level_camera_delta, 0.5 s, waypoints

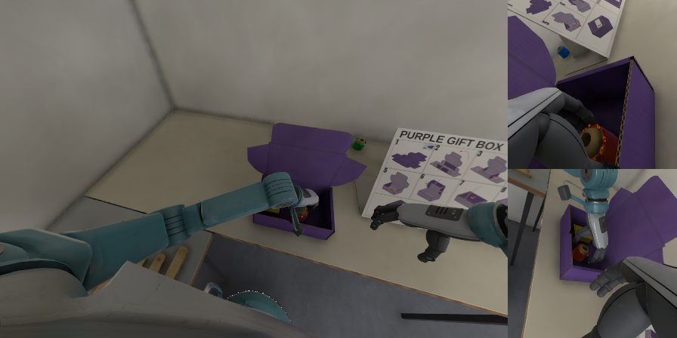R 325 393 123, 8 99 -11, -61 14 78, 80, tips 15 0 125, 21 94 125, 4 94 126. L 157 525 251, 0 100 0, -86 0 -51, 52, tips 14 -12 124, 21 -79 126, 4 -80 126. Base. Head 17 50. Camera 1334, 0 77 64, 100 0 0

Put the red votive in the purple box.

R500500500500500500501t501499500i500499500m500500500 L502440508500500500499t501498500i500500500m500500500 B500500500
